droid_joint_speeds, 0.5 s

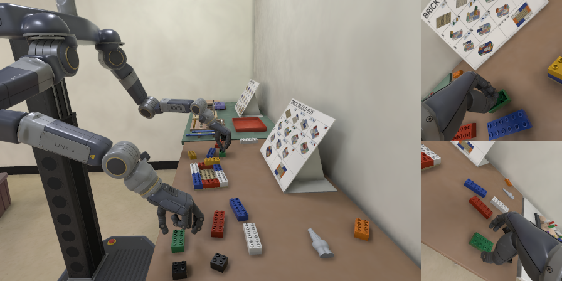R joints 90 68 -113 83 73 -29 -6, 450 -437 50, 0 0 -100, 100 10 0, 58, tips 15 10 124, 24 84 126, 7 83 125, -10 40 66, -21 39 59. L joints 40 34 -66 75 17 -56 22, 578 176 37, 0 0 -100, -100 8 0, 0, tips 16 -44 123, 24 -51 125, 6 -50 124, -10 -41 60, -22 -40 55. Torso joints 638. Base. Camera 553 -962 465, -3 95 -32, 100 2 -3

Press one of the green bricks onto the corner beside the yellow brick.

[0.01, 0.00, 0.00, 0.00, 0.00, 0.00, 0.00, 0.39, 0.000, 0.000, 0.000, 0.000, 0.000, 0.000, 0.000, 0.000, 0.000, 0.000, 0.000, 0.000, 0.000, 0.000, 0.000, -0.10, 0.10, 0.04, -0.11, 0.06, 0.03, 0.03, 1.00, 0.004, -0.030, -0.018, -0.005, 0.017, -0.009, -0.002, 0.015, -0.010, 0.000, -0.002, -0.006, 0.000, -0.003, -0.006, 0.001, 0.000, 0.000, 0.000]
